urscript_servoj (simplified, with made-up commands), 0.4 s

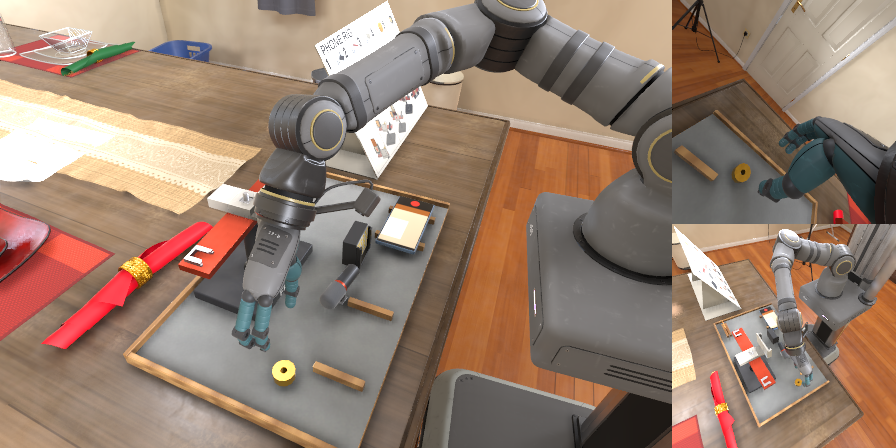R joints 29 72 80 94 -56 45 -28, 471 271 127, 0 0 -100, 14 99 0, 50, tips 13 8 105, 18 71 106, 3 71 105. Torso joints 525. Base. Camera 319 531 515, 23 -73 -64, -95 -31 2
servoj([0.5080, 1.2636, 1.3937, 1.6466, -0.9800, 0.7842, -0.4930])
rq_move(97)
set_thumb([0.013, 0.008, 0.105])
set_index([0.018, 0.071, 0.106])
set_middle([0.003, 0.071, 0.105])
set_torso([0.525])
set_base([0.000, 0.000, 0.0000])

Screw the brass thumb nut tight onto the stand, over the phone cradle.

servoj([0.4666, 1.3818, 1.2873, 1.6325, -1.0534, 0.6914, -0.5587])
rq_move(95)
set_middle([0.003, 0.070, 0.105])
set_base([0.000, 0.000, 0.0001])
